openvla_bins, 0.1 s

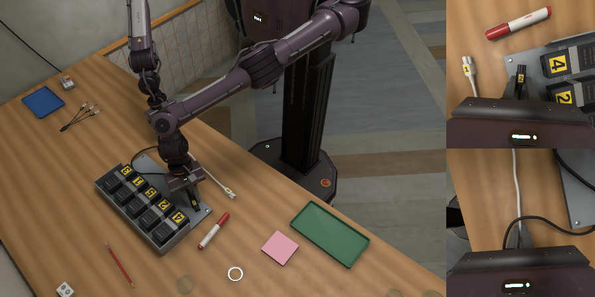R -183 -50 1300, 29 81 51, -80 50 -34, 5. L -94 161 1113, 21 80 57, -89 40 -23, 21. Base. Camera 957, -9 -65 -75

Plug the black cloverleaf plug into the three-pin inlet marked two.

128 128 128 128 128 128 0 128 127 128 128 130 129 1 128 128 128
